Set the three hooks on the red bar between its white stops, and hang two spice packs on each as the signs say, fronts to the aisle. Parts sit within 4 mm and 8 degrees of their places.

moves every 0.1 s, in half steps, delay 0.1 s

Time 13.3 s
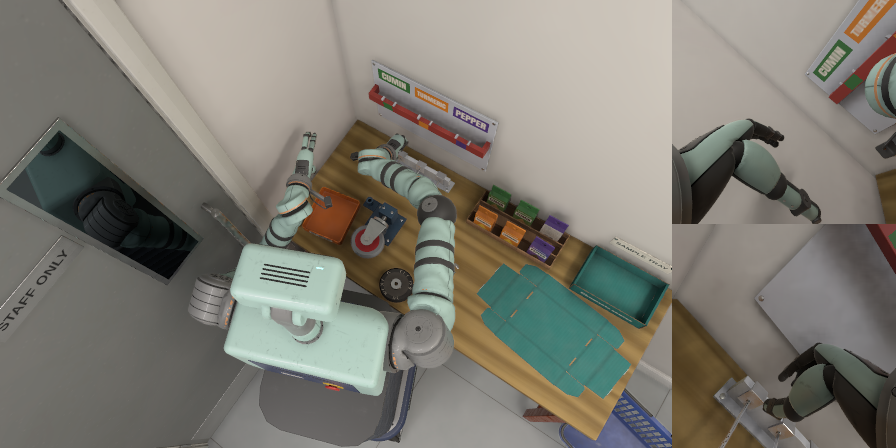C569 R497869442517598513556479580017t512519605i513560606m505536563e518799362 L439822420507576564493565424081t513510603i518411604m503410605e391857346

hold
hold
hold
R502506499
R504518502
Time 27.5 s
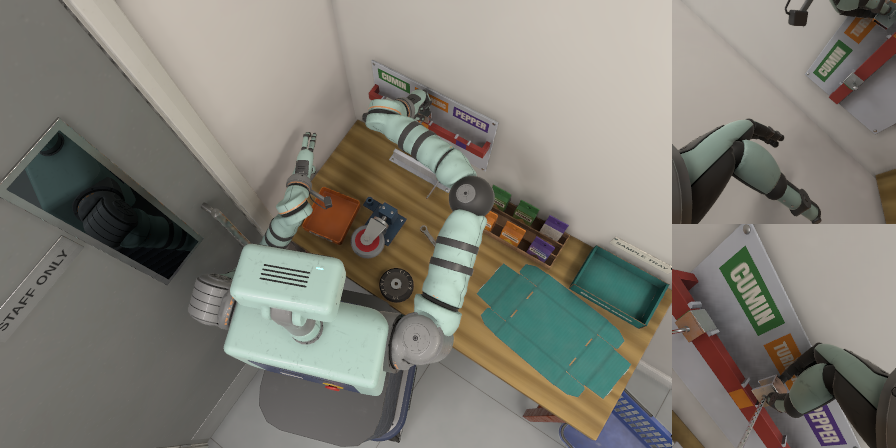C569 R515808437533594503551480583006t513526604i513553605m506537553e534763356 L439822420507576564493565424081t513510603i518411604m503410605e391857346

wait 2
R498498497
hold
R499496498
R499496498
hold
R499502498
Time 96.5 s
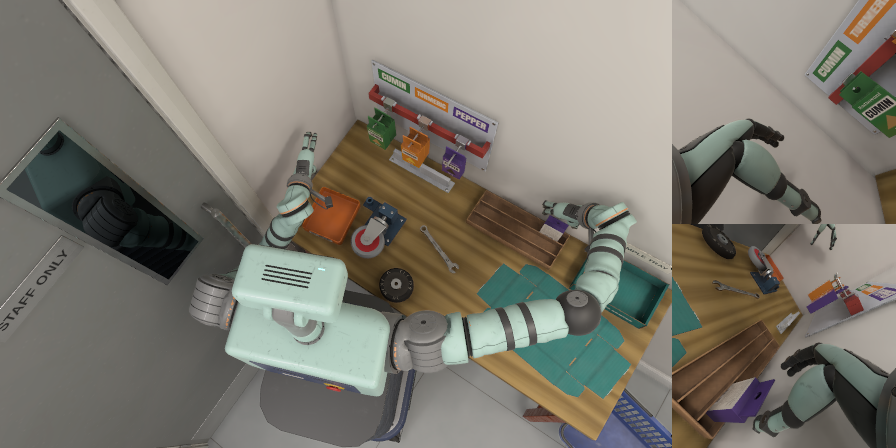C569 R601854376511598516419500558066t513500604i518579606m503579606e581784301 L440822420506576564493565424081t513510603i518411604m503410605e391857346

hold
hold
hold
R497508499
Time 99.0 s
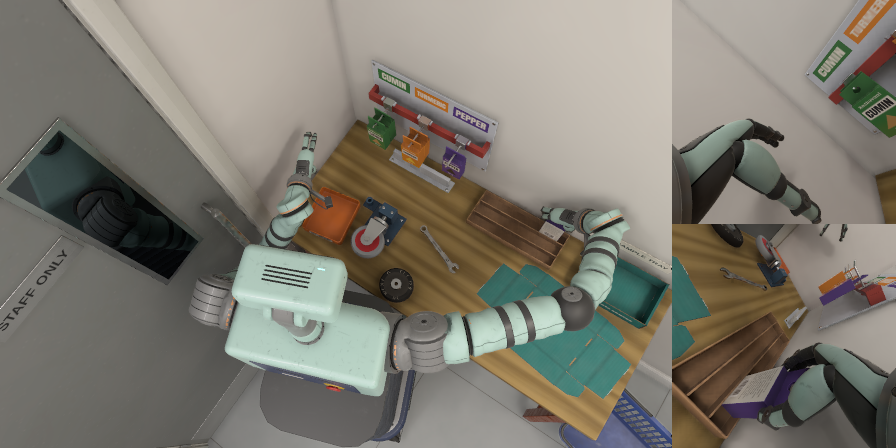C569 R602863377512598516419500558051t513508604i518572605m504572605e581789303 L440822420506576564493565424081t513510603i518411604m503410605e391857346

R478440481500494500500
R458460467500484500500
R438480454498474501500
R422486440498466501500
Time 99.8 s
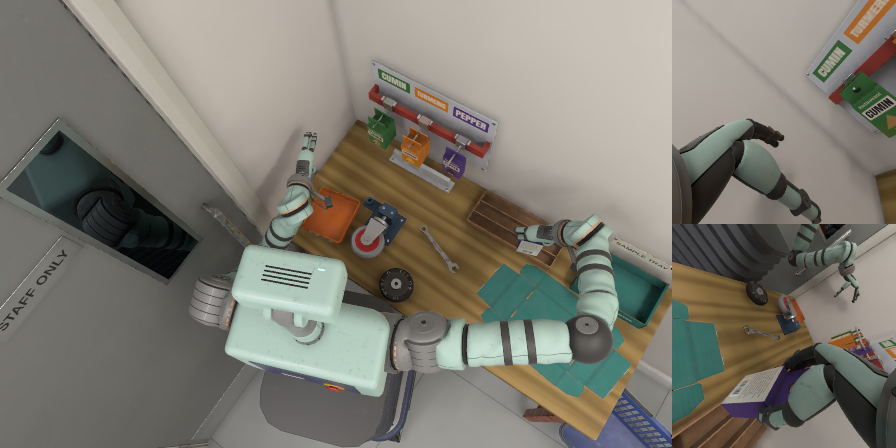C569 R581849361507598518405501531051t513508604i518572605m503572605e581773285 L440822420506576564493565424081t513510603i518411604m503410605e391857346

R422476492497432502500
R434476511498428501500e503514557
R441476523497428499500e500514568
R447474528497430499500e496516580
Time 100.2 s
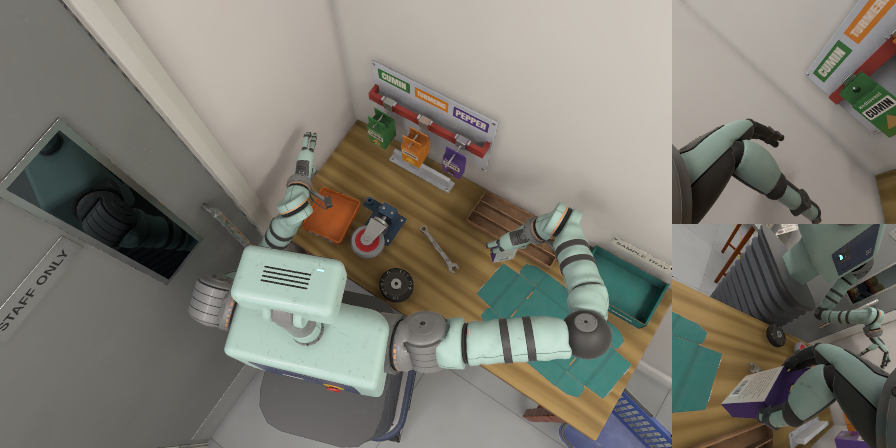C569 R561844356497598518403501476051t513508604i518571605m503572605e581773290 L440822420506576564493565424081t513510603i518411604m503410605e391857346

R449474532497430499500
R450474534499430498500
R450474534499430498500
R450474534497430499500
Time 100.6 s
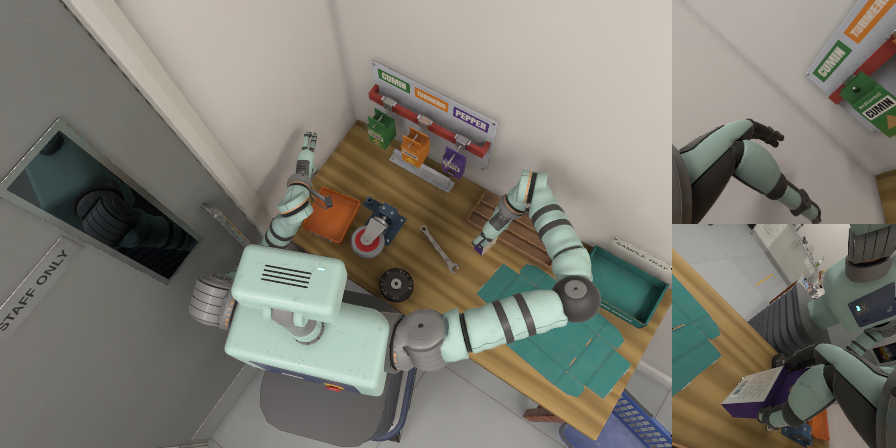C569 R550839363489599513430502429051t513508604i518571605m503572605e579776308 L440822420506576564493565424081t513510603i518411604m503410605e391857346

R451474535499430498500
R451474535499430498500
R451476535499430498500
R454478540499430498500
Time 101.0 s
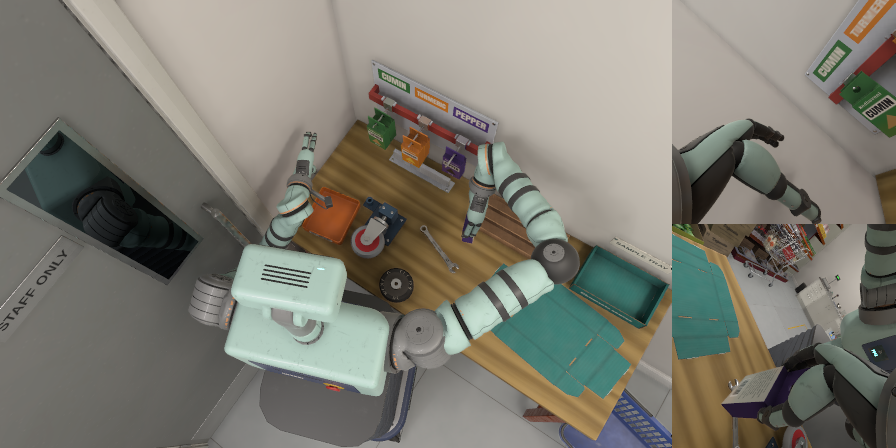C569 R541835370486599506470501405051t513508604i518571605m503572605e571773327 L440822420506576564493565424081t513510603i518411604m503410605e391857346

R457478544500430500500
R458480550500430500500
R462484557502430499500
R467486563502430499500
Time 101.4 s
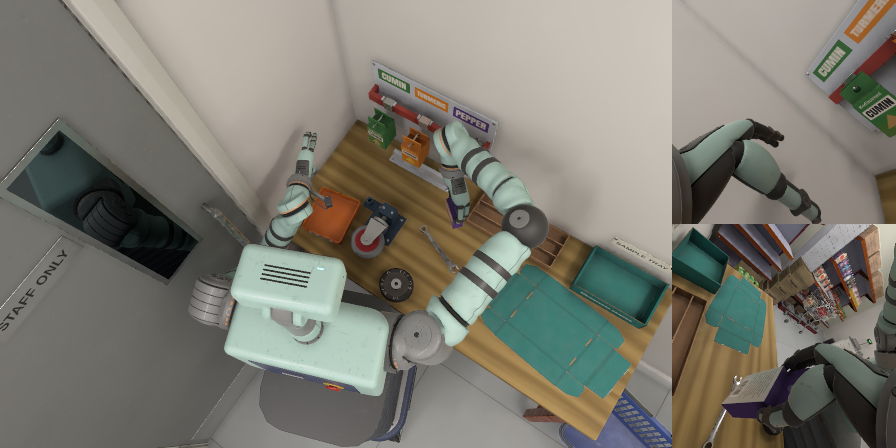C569 R530830381486599495530500405051t513508604i518571605m503572605e556766343 L440822420506576564493565424081t513510603i518411604m503410605e391857346

R471488567502432499500
R478492566502440499500
R486496556502452499500
R492498533502472499500
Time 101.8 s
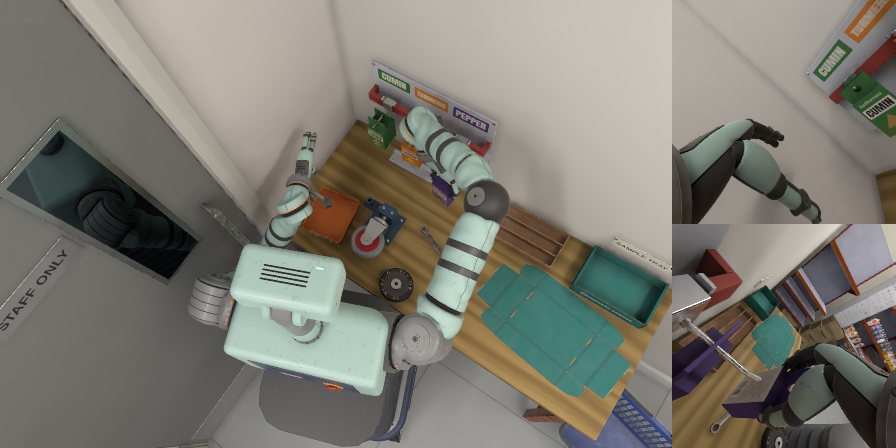C569 R524828396491599489573499431051t513508604i518571605m503572605e539760353 L439822420506576564493565424081t513510603i518411604m503410605e391857346

R499498513503488501500
R501498502
R501498497
hold
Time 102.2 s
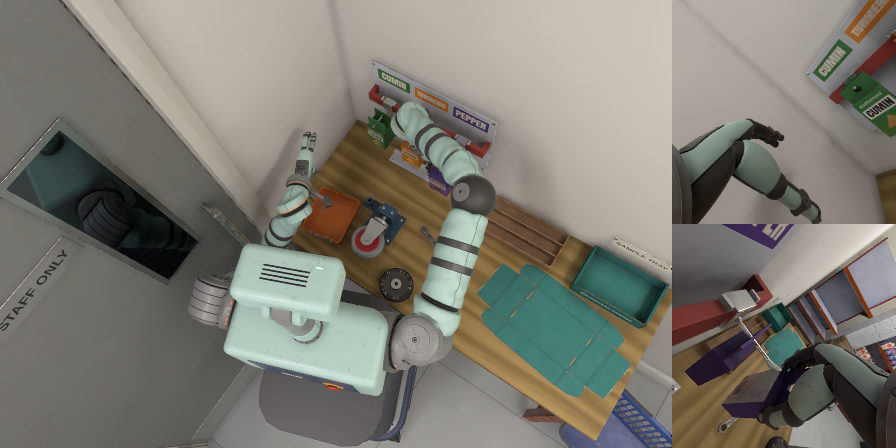C569 R523828401493599488581499442051t513508604i518571605m503572605e534760355 L439822420507576564493565424081t513510603i518411604m503410605e391857346

hold
hold
hold
R501498497
R502498496
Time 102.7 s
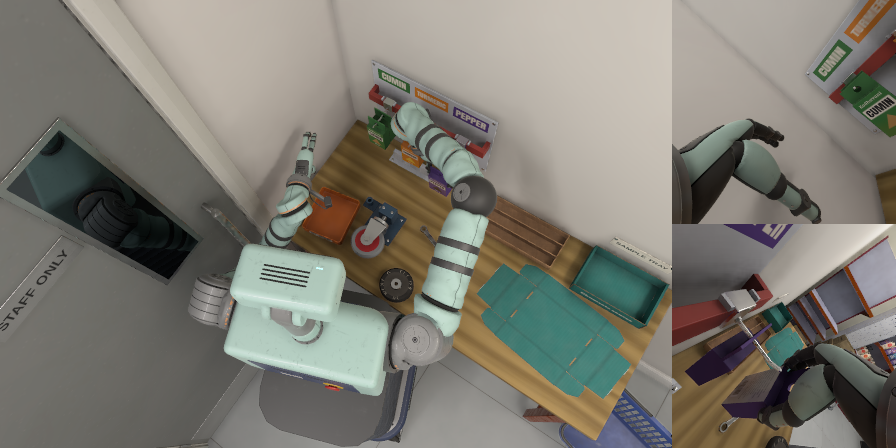C569 R523828401492599489581500442051t513508604i518571605m503572605e535760355 L439822420507576564493565424081t513510603i518411604m503410605e391857346

hold
hold
hold
R506496506500498500500
R512494516499498503500
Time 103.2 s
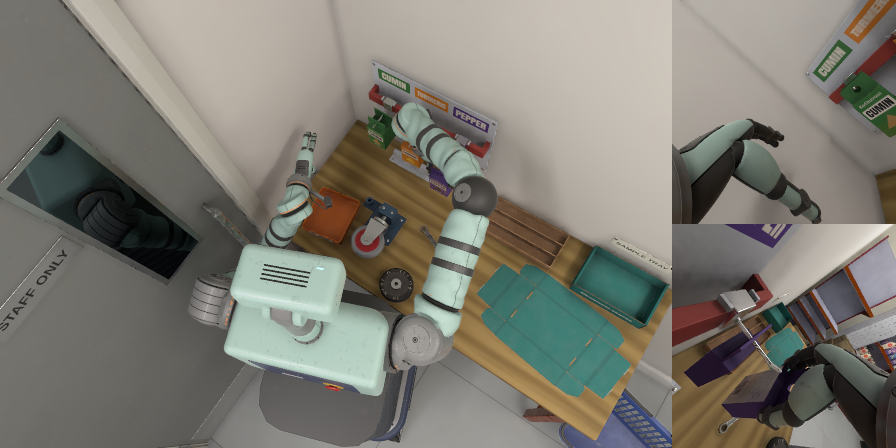C569 R524829400492599489581500442051t513508604i518571605m503572605e535760355 L439822420507576564493565424081t513510603i518411604m503410605e391857346

R516496521499498503500
R518500522501498502500
R517502520
R513504518503500498500t501512499i500494500m500495500
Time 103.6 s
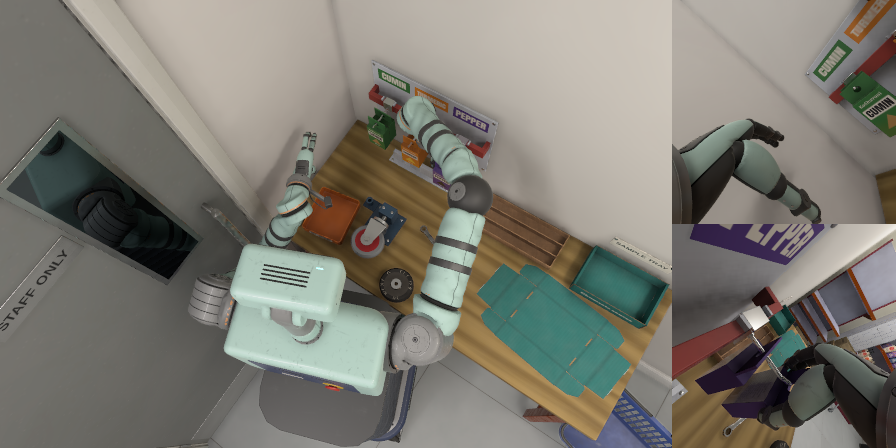C569 R527829405491599488582501443051t513508604i518571605m503572605e533762357 L439822420507576564493565424081t513510603i518411604m503410605e391857346

R510506512507500496500
R507504507508500495500
R504502502
R500498500
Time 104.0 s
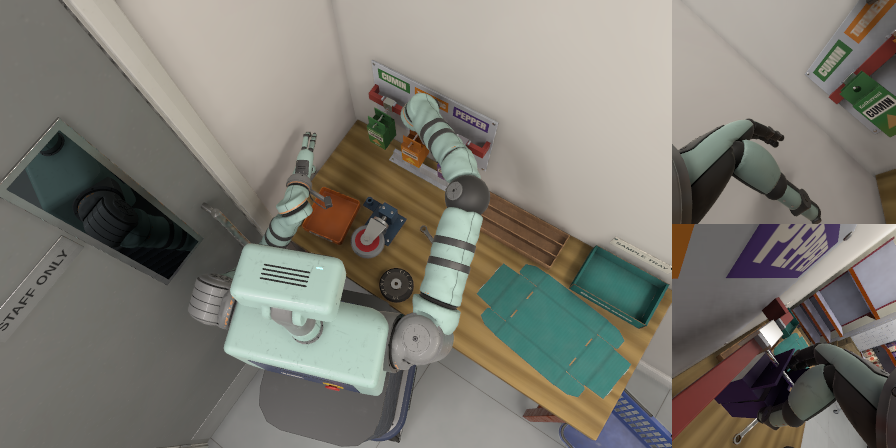C569 R530830409493599492582501443051t513508604i518572605m503572605e532764357 L439822420507576564493565424081t513510603i518411604m503410605e391857346

R499496498
hold
Rt501509499i500495500m500496499
R501498497t500503500i500498500m500499500
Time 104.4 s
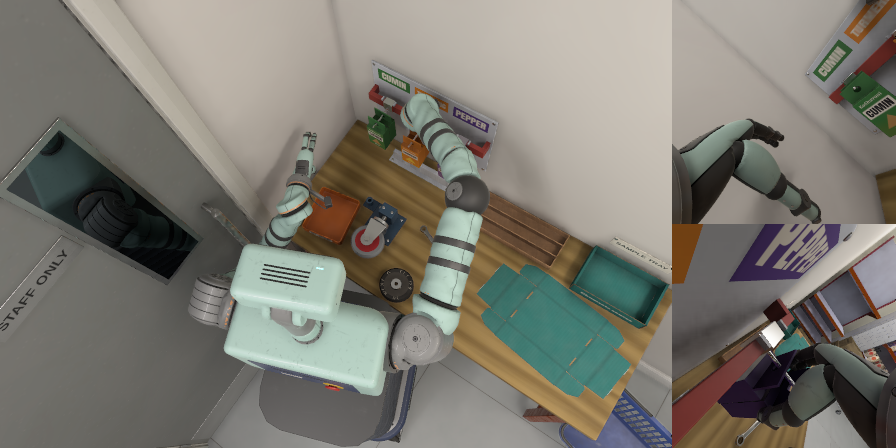C569 R530831409493599492582501443051t513508604i518572605m503572605e532764358 L439822420507576564493565424081t513510603i518411604m503410605e391857346

R501500497t500499500i500501500m500501500
R500498496t500499500m500502500
R498494497t500498500i500502500m500502500
Rt500498500i500503500m500503500
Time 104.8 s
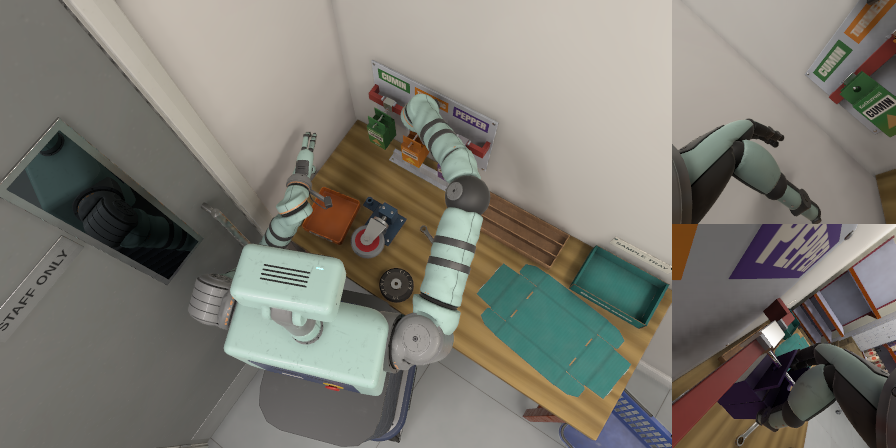C569 R530831409493599493582501443055t514506604i518573605m503573605e532764358 L439822420507576564493565424081t513510603i518411604m503410605e391857346

R498494497t500494500i500506500m500505500
R493496488i500505500
R485496476t499496500
R472492456i499500500
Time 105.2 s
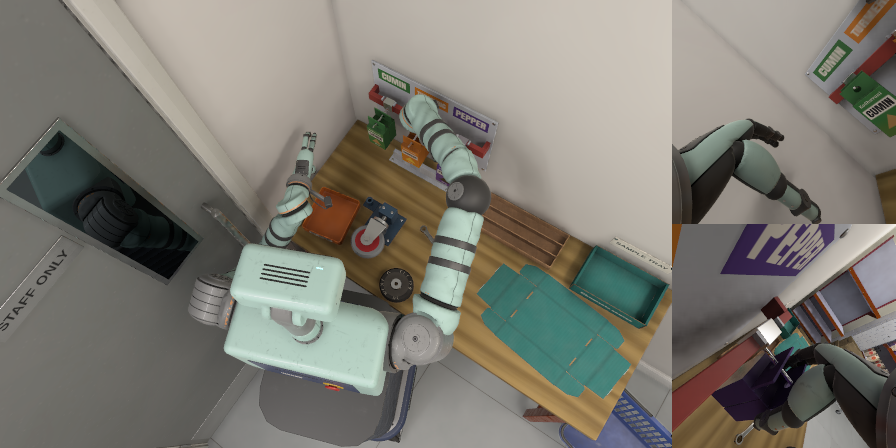C569 R529830408493600493582501443065t514501604i518579605m503578605e532764357 L439822420507576564493565424081t513510603i518411604m503410605e391857346

R460484440
R454470434
R452458435
R460456445
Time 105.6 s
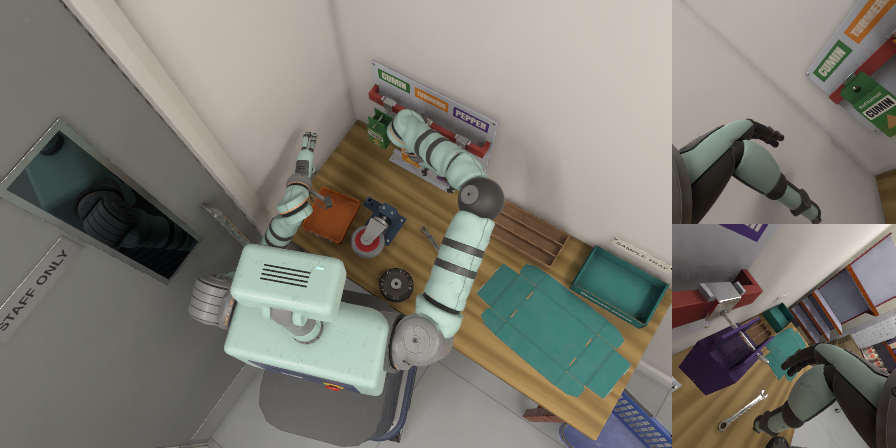C569 R520826395494600493582501443066t513500604i517578605m503578605e537758353 L439822420507576564493565424081t513510603i518411604m503410605e391857346

R473462460
R483476477
R492488491
R498494497
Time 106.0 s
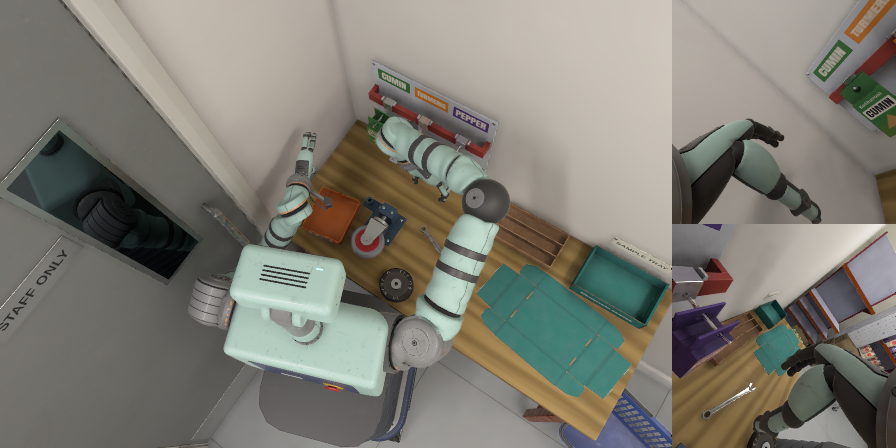C569 R515820388494600493582501443066t513500604i517578605m503578605e539752350 L439822420507576564493565424081t513510603i518411604m503410605e391857346

hold
hold
hold
hold
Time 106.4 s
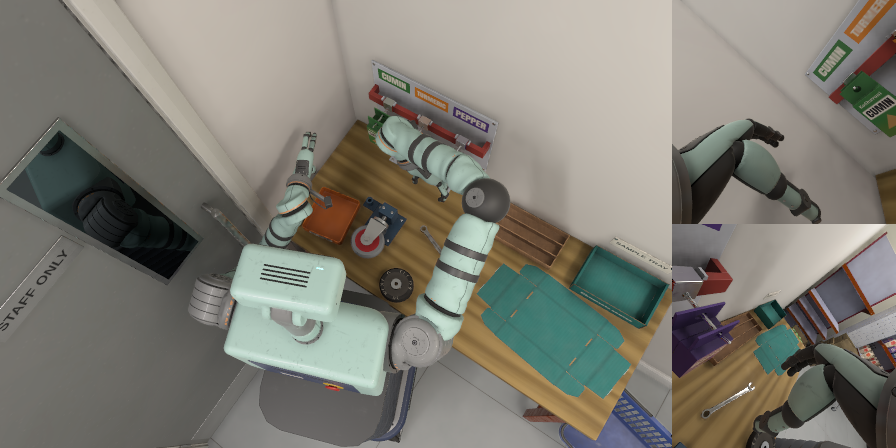C569 R515820388493600493582501443066t513500604i517578605m503578605e539751349 L439822420507576564493565424081t513510603i518411604m503410605e391857346

hold
hold
hold
hold
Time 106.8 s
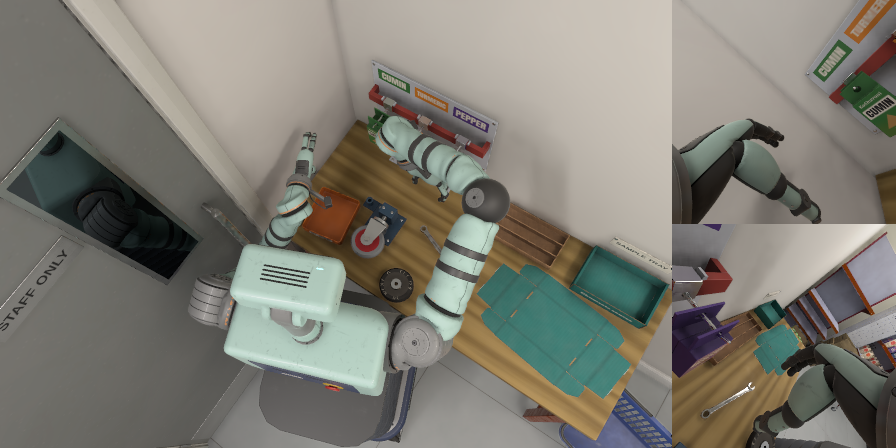C569 R515820388493599493582501443066t513500604i517578605m503578605e539751349 L439822420507576564493565424081t513510603i518411604m503410605e391857346

done
